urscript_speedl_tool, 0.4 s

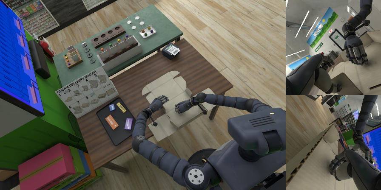R 41 1293 542, -35 91 23, -85 -20 -48, 0, tips 13 41 123, 21 54 125, 4 56 126, -13 56 122, -28 58 110. L -73 1227 584, 42 77 48, -62 63 -47, 64, tips 15 -7 124, 21 -86 125, 4 -86 125, -13 -87 122, -27 -89 109. Base. Camera 2111, -17 86 48, 98 19 0

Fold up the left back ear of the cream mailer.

speedl(in_tool([0.000, 0.000, 0.000, 0.00, 0.00, 0.00]), a=5) # right
rq_move(226) # right
set_thumb([0.007, -0.006, 0.002]) # right
set_index([0.001, 0.006, 0.001]) # right
set_middle([0.000, 0.000, 0.000]) # right
set_ring([0.000, 0.000, 0.000]) # right
set_little([0.000, 0.000, 0.000]) # right
speedl(in_tool([0.023, -0.033, 0.099, -0.02, 0.02, 0.03]), a=5) # left
rq_move(89) # left
set_thumb([0.000, 0.000, 0.000]) # left
set_index([0.000, 0.000, 0.000]) # left
set_middle([0.000, 0.000, 0.000]) # left
set_ring([0.000, 0.000, 0.000]) # left
set_little([0.000, 0.000, 0.000]) # left
set_base([0.000, 0.000, 0.000])
